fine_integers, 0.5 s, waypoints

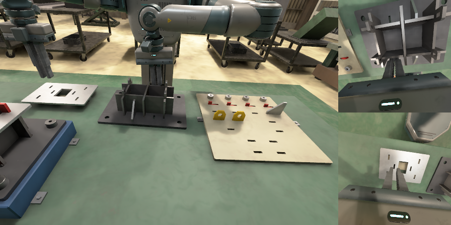R 508 -381 92, 0 0 -100, 1 100 0, 13. L 493 27 35, 0 9 -100, -4 -100 -9, 6. Camera 1072 51 358, -80 4 -60, 1 100 6
50810,-38055,9205,-123,-31415,-68,1252,49303,2666,3482,-30533,652,47,576

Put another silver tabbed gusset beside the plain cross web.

50809,-38005,9213,-2,-31406,14,1252,49300,2067,3082,-30532,653,23,0
